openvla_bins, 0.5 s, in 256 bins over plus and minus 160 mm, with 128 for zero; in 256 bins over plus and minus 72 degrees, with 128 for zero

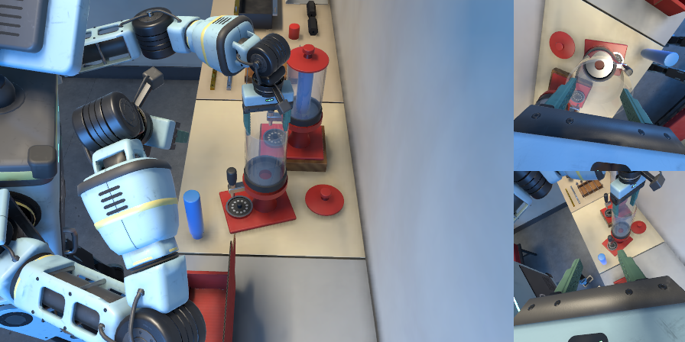R -170 -71 868, 20 -1 98, 95 23 -19, 65. L 24 -106 1139, 0 65 76, -99 12 -11, 81. Base. Camera 1106, 1 -66 -76

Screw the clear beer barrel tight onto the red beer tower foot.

128 128 128 128 128 128 150 128 128 128 128 196 207 200 128 128 128
